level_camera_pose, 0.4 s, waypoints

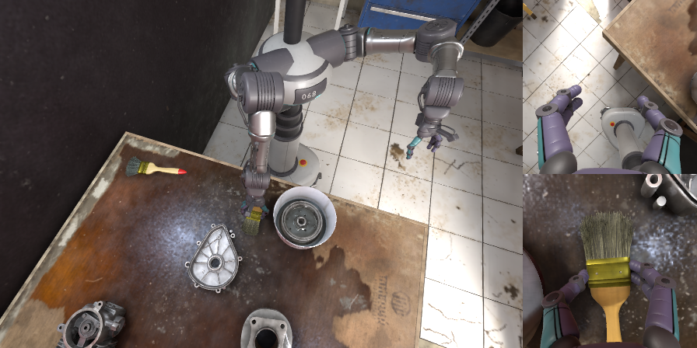R -34 782 221, -9 94 -33, -97 0 25, 40, tips 0 -27 96, 8 24 97, -8 25 96. L 414 603 340, 13 93 -35, -93 0 -36, 59, tips 0 35 96, 8 -35 97, -8 -34 97. Camera 796, -1 91 42, 100 1 0
R491696305491594467403500525040t500500500i500500500m500500500 L603651335513593465407500464059t500500500i500500500m500500500

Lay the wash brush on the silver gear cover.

R491695306491594467403500525025t500527491i500478494m500477494 L603651335513592464406499465059
